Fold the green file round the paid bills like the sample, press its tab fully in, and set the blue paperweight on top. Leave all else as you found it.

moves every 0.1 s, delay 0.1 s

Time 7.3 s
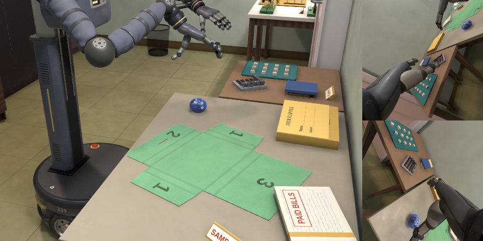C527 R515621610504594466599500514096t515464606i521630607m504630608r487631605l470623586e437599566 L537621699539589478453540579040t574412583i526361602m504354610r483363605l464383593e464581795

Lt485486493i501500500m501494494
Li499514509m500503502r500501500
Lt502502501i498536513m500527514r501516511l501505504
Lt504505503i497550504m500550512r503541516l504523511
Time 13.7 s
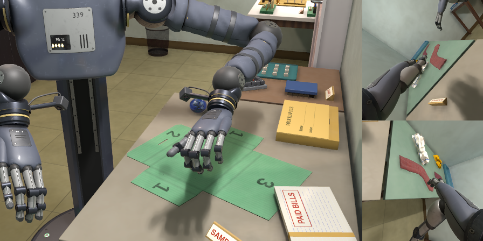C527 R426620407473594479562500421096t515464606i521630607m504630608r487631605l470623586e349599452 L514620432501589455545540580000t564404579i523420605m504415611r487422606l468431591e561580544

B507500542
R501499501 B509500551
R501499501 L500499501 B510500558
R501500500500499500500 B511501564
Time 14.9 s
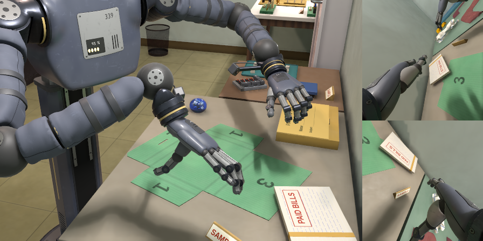C527 R515621422490594467596500472096t515464606i521630607m504630608r487631605l470623586e426599415 L572621494527589464490540591000t564404579i523420605m504415611r487422606l468431591e545580612

B511501565
R499500500 B510501559
B509501552
R499500499 B507501543
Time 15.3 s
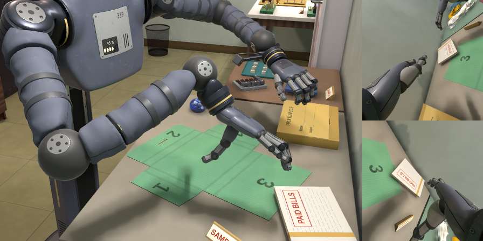C527 R538621438497594466600500491096t515464606i521630607m504630608r487631605l470623586e452599413 L581621518533589469473540588000t564404579i523420605m504415611r487422606l468431591e532580629

L499500499 B506500534
B504500525
R499500499 B503500516
R498500499500501500500 L500499498
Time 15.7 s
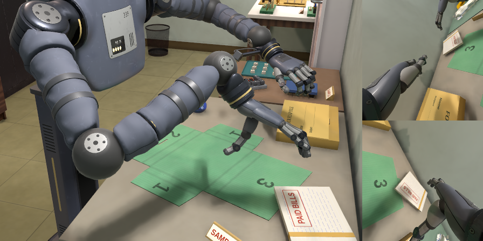C527 R547621445500594466600500499096t515464606i521630607m504630608r487631605l470623586e463599414 L583621529536589472466540585000t564404579i523420605m504415611r487422606l468431591e526580636

hold
hold
hold
hold
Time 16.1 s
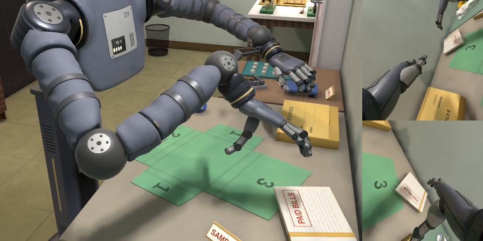C527 R547621445499594466600500498096t515464606i521630607m504630608r487631605l470623586e463599414 L583621529536589472466540585000t564404579i523420605m504415611r487422606l468431591e526581636

R503502499
R517513492
R532525486
R539531483
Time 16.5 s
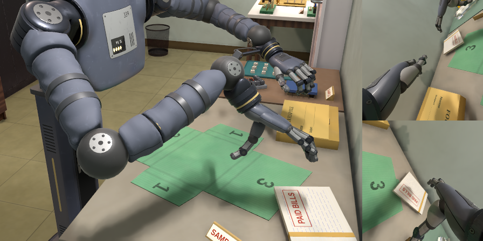C527 R554626442499594466600500498096t515464606i521630607m504630608r487631605l470623586e465600416 L583621529536589472466540585000t564404579i523420605m504415611r487422606l468431591e526581636

R540532483
R539531483
R536529484500501499500
R523518489
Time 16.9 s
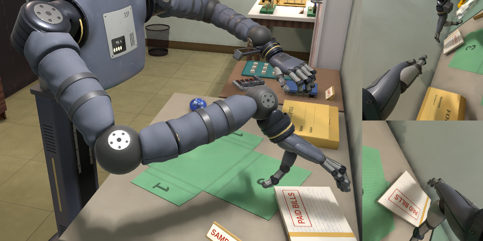C527 R571640434498594466600501497096t515464606i521630607m504630608r487631605l470623586e473601423 L583621529536589472466540585000t564404579i523420605m504415611r487422606l468431591e526581636

hold
hold
hold
R501511500500499499500
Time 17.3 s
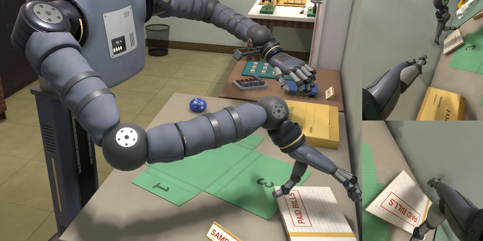C527 R573641433499594466600500497096t515464606i521630607m504630608r487631605l470623586e473601424 L583621529536589472466540585000t564404579i523420605m504415611r487422606l468431591e526581636

R502521500
R501523500
R500519500
R500516500e499503502
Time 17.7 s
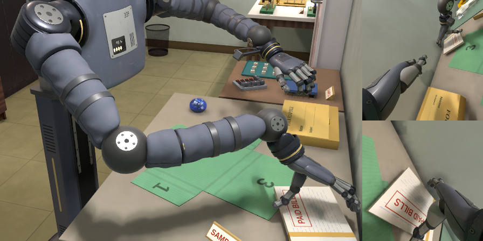C527 R573651433500594466600500498096t515464606i521630607m504630608r487631605l470623586e473605426 L583621529536589472466540585000t564404579i523420605m504415611r487422606l468431591e526581636

R500511500e500501501
R500505500
hold
hold
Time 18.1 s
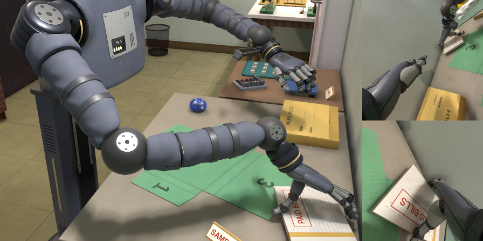C527 R573654433500594466600500498096t515464606i521630607m504630608r487631605l470623586e472605426 L583621529536589472466540585000t564404579i523420605m504415611r487422606l468431591e526581636

R500500500t500503504i500495504m500495504r500496504l501495505
Rt500511509i500487510m500488510r500488510l502489511
Rt501508508i500488510m500488510r500487510l501488511
Rt501497497i500493505m500488509r500487509l500488509
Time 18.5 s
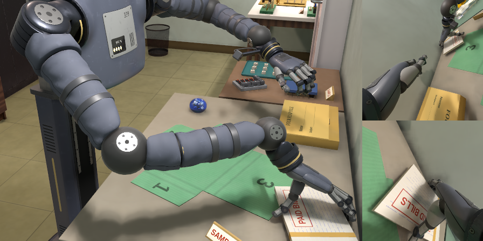C527 R573653433500594466600500498096t514469612i521623614m504621617r487621613l472612597e473605426 L583621529536589472466540585000t564404579i523420605m504415611r487422606l468431591e526581636

Rt501499498i500497501m500498501r500495504l500500499
Rt500507503i500496501m500501498r500499500
Rt500517510i500495502m500501497r501500500
Rt499513508i500497501m500498499r500499500
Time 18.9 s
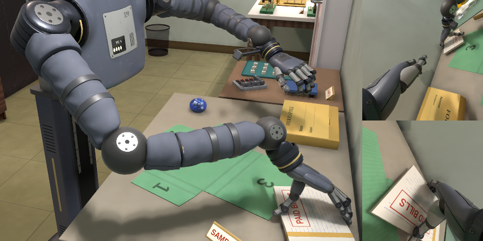C527 R573653433500594466600500498096t515470613i521619615m504619617r487617616l473609599e473605426 L583621529536589472466540585000t564404579i523420605m504415611r487422606l468431591e526581636

Rt499506503i500497502m500498501r500499500l499502498
Rt498502500i500494503m500496502r500497501
Rt497501500i500491504m500494502
R500500500t497502501i500491505
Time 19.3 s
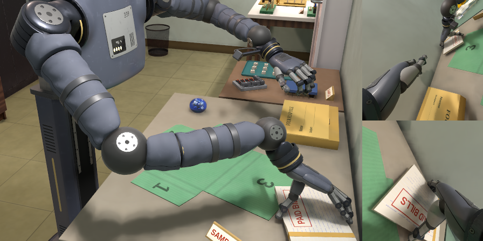C527 R573654433500594466600500498096t516474615i521622614m504620617r487619615l473608600e472605426 L583621529536589472466540585000t564404579i523420605m504415611r487422606l468431591e526581636

hold
Rt497504502i500491505m500494502r501496501
hold
Rt497506502i500489505m500493502
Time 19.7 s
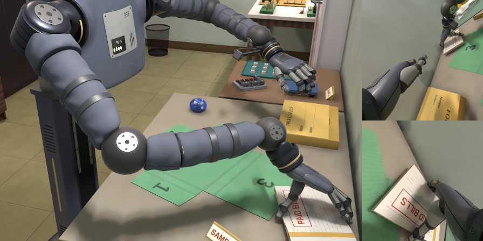C527 R573654433500594466600500498096t515474615i521622615m504619617r488619615l473608600e473605426 L583621529536589472466540585000t564404579i523420605m504415611r487422606l468431591e526581636

hold
R500499500t496507502i500488505m500492502r500498501
R500494500
R500488500t496507503i500487505m500491502r500497501
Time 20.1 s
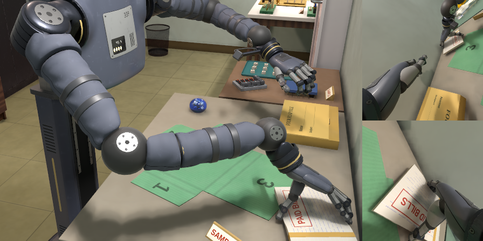C527 R573653433500594466600500498096t514476616i522620615m504618618r488618615l473608600e472605426 L583621529536589472466540585000t564404579i523420605m504415611r487422606l468431591e526581636

R500479500
R500472500
R500469500t499506502i499491504m500495502
R499472500
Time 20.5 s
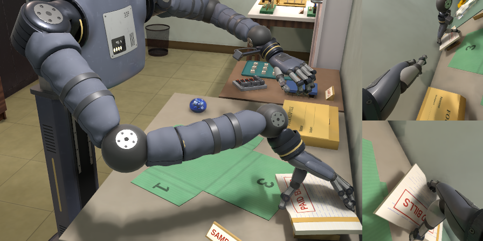C527 R573642433500594466600499498096t513477617i522617616m504616618r488617615l472608600e473602424 L583621529536589472466540585000t564404579i523420605m504415611r487422606l468431591e526581636

R499482501
hold
Rt499502501m500494502r500498501
hold
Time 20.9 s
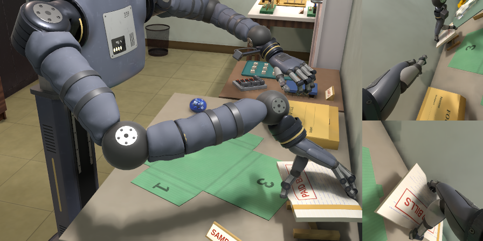C527 R573638433500594466600500498096t514478617i521618616m504615619r488616615l472608600e474600423 L583621529536589472466540585000t564404579i523420605m504415611r487422606l468431591e526581636

B499500500
R500499500 B491500499
Rt497503500m499496501 B477500497
B462500494
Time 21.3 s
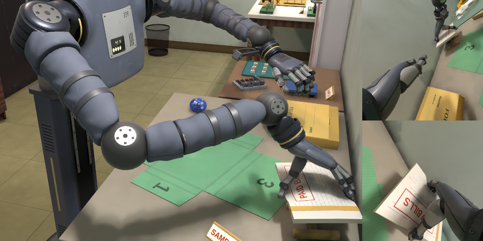C527 R570639435499594466600500498096t515477617i521617616m504615619r488616616l472608600e470600425 L580622530535590473466539585000t564404579i523420605m504415611r487422606l468431591e522581638

B452500491
B448501491
B449501491
Rm500495502r501498501 B456500494
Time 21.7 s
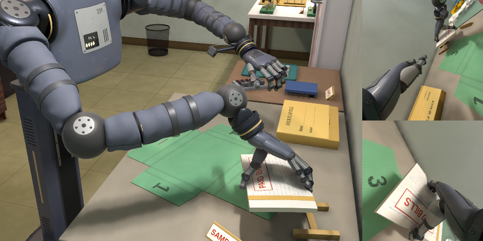C527 R547638442499594466600499495096t515477617i521617616m504615619r488616616l472608599e447600435 L559620537535589471469540586000t564404579i523420605m504415611r487422606l468431591e506581646

B469500497
B485500498
hold
Rt498502501m500494501r500498501
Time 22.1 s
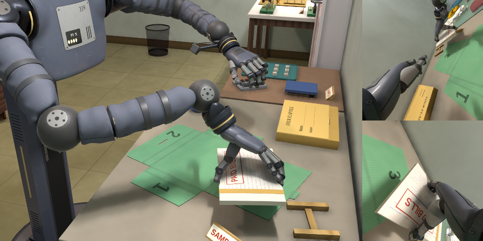C527 R538638446499594466600499495096t515478617i521617616m504615620r488615616l472608599e439600439 L552620541535589471469540586000t565404579i523420605m504415611r487422606l468431591e499581649

hold
hold
hold
hold
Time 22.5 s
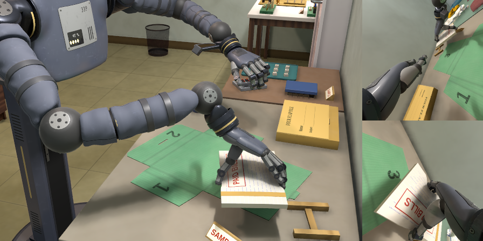C527 R539638445499594466600499494096t515477617i521617617m504614620r488615616l472609599e439600439 L552620541535589471469540586000t565404579i523420605m504415611r487422606l468431591e499581649

hold
Ri501492503r500497501
hold
R499499501
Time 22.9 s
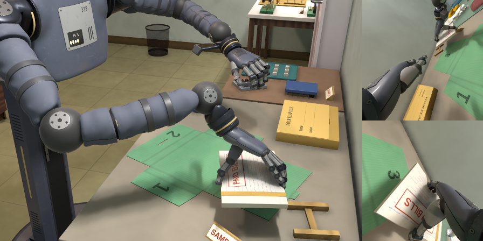C527 R539638445498594466600500495096t515477617i522616617m505614620r488614616l472609599e439600439 L553621541535589471469540586000t565404579i523420605m504415611r487422606l468431591e499581649

R492500518500506500500 L510502496500501499500
R482501542500513500500 L524505489501503498500
R477501556500517500500 L531506486501504498500
R476501559500519500500 L533506486501504498500
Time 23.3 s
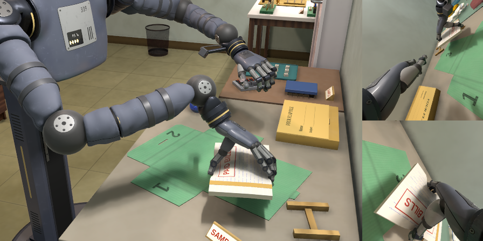C527 R533639460493594467598499479096t515477617i522616617m505614620r488614616l472609599e441605445 L561622537535589471473540588000t565404579i523420605m504415611r487422606l468431591e503585643

R475501559500519501500 L532507486501504497500
R475501559500519501500e516511539 L532507486501504497500
R475501558500519501500e516508541 L532506486501503497500
R476502557500519501500e519500537 L532506486501503497500
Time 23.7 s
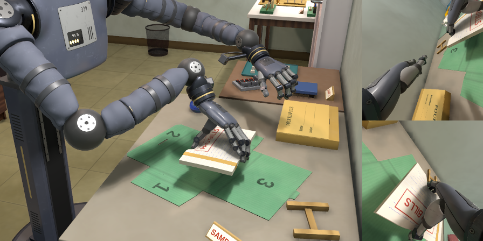C527 R522639486484594470588500452096t515477617i522616617m505614620r488614616l472609599e448611462 L576626530537588470480539590000t565404579i523420605m504415611r487422606l468431591e510590632

R480508546500515500500e518493525 L532507486501504497500
R487516530499510500500e512492514 L532506486501504497500
R493516515500505501500e506495508 L522504490
R497507505t498506502i499487506m499489504l500499501e502498503 L509501496500501498500
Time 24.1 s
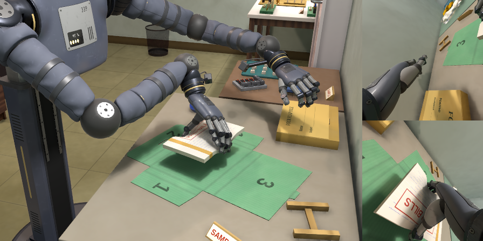C527 R516645501480594473579499438096t515477617i522616617m505614620r488614616l472609599e453608469 L589628524538587469485539591000t565404579i523420605m504415611r487422606l468431591e516594620

Rt498510503l500497502
hold
Rt499510503i500491504m500495502r500502500
hold
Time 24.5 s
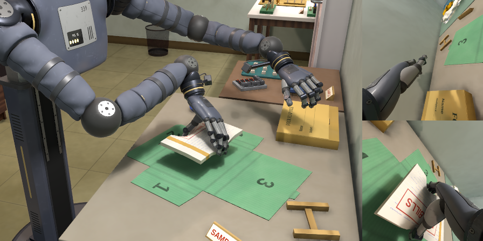C527 R516645501479594473579500438096t515479618i521612620m504609623r488613617l472607601e453608469 L589628524539587469486539591000t565404579i523420605m504415611r487422606l468431591e516594620

R500503500
R499513502t498508502m499494501r500499501l500498501e502497497 L499500500
R498521503500499500500e503493494
R499519500t497508502r500498501l500497502e502495496
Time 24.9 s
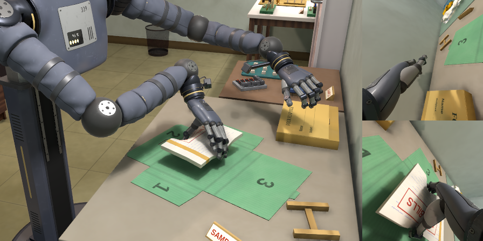C527 R516651502479594473579500439096t516481619i522613620m504610623r488613618l472606601e454607468 L589628524539587469486539591000t565404579i523420605m504415611r487422606l468431591e516594620

R500512499e501498498
R500505500r500498501e501499499
hold
hold
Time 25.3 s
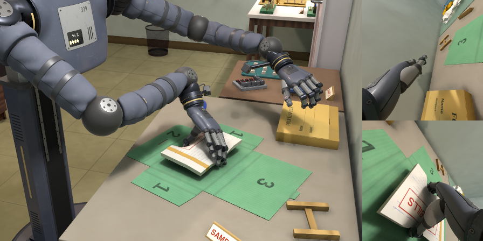C527 R516654501480594473579499439096t515482619i521613620m504610623r488611619l472605602e454606468 L589628524539587469486539591000t565404579i523420605m504415611r487422606l468431591e516594620

R498501503500498500500
R496502507500495500500m500494501r500499501l501497501e502496497
R495502511501491501500e504492494
R494502512500489501500e502494495
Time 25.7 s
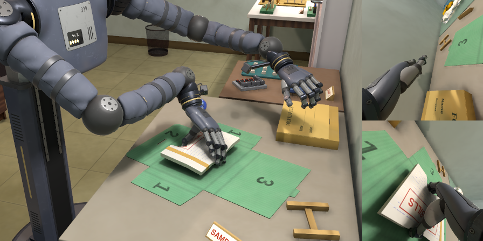C527 R515654504482594471583499445096t514482619i520613620m503610623r488611620l473603602e455604466 L589628524539587469486539591000t565404579i523420605m504415611r487422606l468431591e516594620

R495502508500492500500r500497501l500499501e500498497
hold
R499502501
hold
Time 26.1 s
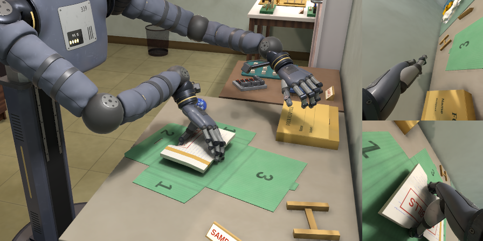C527 R514654506484594470587499450096t514482619i520613620m504610623r488610620l473603603e455604466 L589628524539587469486539591000t565404579i523420605m504415611r487422606l468431591e516594620

Ri502492503r499497501
R500502502 L500500503 B500500498
R500502503500499501500r500496501l499498501 L500500505500499500500 B500500495
R500502504 L501500506 B500500490
R501502505500498501500 L501500507500499500500 B501500486
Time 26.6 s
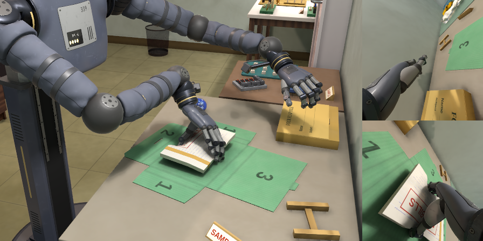C527 R514654506484594470587499450096t515482619i521613620m504610623r488609620l472603603e454604466 L589628524539587469486539591000t565404579i523420605m504415611r487422606l468431591e516594619

R501502506 L501499510500498500500 B501500483
R502502508500498500500 L501499514500497500500 B501500482
R503502510500497500500 L501500519500497500500 B501500480
R503502513500497501500i501493503r500496502l500499500 L502501523500497500500 B501500479
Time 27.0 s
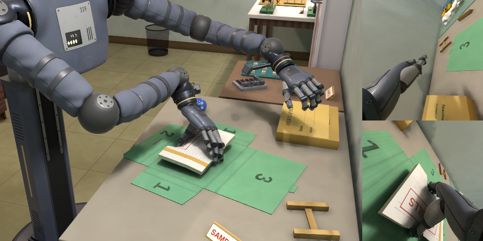C527 R513654504484594471586499448096t515482619i521613620m504609623r488609620l472603603e451604466 L588628520538587468488539591000t565404579i523420605m504415611r487422606l468431591e519592618

R504502514500497501500 L502500523500497500500 B501500479
R504502514500496501500r500494502 L503500524500496500500 B501500480
R504502514500496501500r500493502l499499501 L503500525500496500500 B500500481
R504502514500496500500 L502501524501496501500 B500500483
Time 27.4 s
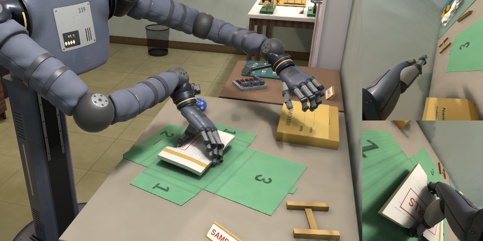C527 R513654503483594470585499448096t515482619i521613620m504609623r488608621l472603603e449603467 L588628518538586467489539591000t565404579i523420605m504415611r487422606l468431591e520590619

R504502514500497500500 L502500523500496500500 B501500486
R503502513501497501500i501494502m500495500 L503499520500497500500 B501500489
R503502511501497501500 L502501517500498500500 B500500492
R503502509500497501500 L501500514500498500500
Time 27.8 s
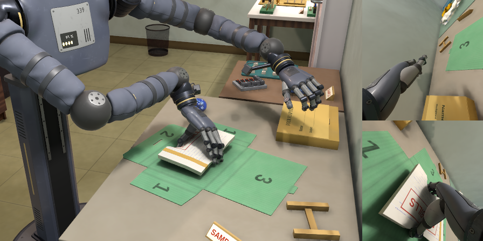C527 R513654504483594471586499448096t515482619i520613620m504609623r487608621l472603603e447603469 L588628520538587468488539591000t565404579i523420605m504415611r487422606l468431591e521587621

R502502509 L501500512500498500500
R502502507500498500500t498512503i502490504m500491502r501494502l500496502e503497504 L502500510
R501502504 L501501506500499501500
hold
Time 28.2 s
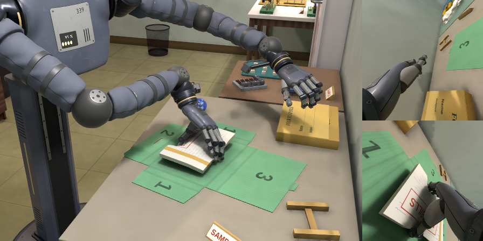C527 R514654506484594470587499451096t514482619i520612620m504608623r487607621l472602604e448602471 L589628525539587469486539591000t565404579i523420605m504415611r487422606l468431591e520585623

hold
Rr500493502l500499501
hold
hold
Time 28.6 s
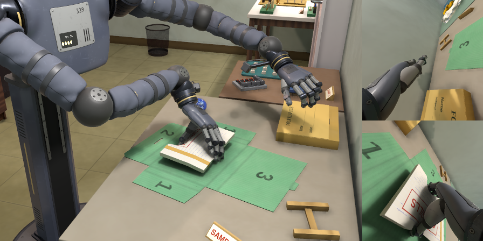C527 R514654507484594470587499451096t514484620i520612621m503608624r487607622l472601604e448602471 L589628525539587469486539591000t565404579i523420605m504415611r487422606l468431591e520585623

R500500499 L500500499
R500500498500500500500 L500500497 B500500502
R499500497500501500500 L500500495500501500500 B500500506
R498500496 L500500494 B500500510
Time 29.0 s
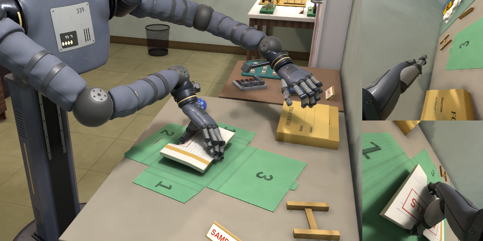C527 R514654507484594470587499451096t514485621i521611621m504607624r487606622l472601604e449602471 L589628525539587469485539591000t565404579i523420605m504415611r487422606l468431591e520585623

R498501496500501500500 L499500493500501500500 B500500513
R498501494500502500500 L498501490500502500500 B500500516
R497501492500502500500 L498500486500502500500 B500500519
R497501490500502500500 L499500482500503500500 B500500520
